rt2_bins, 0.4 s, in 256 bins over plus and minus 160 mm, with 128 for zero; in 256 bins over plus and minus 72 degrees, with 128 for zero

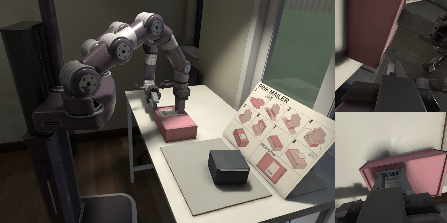R 458 84 904, 1 0 -100, 15 -99 0, 40. L 340 125 921, 9 -99 -11, 22 -8 97, 22. Base. Camera 224 -939 1433, 15 88 -46, 99 -15 4

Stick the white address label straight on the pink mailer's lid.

0 107 125 138 128 128 128 146 122 182 150 128 128 128 163 128 128 128
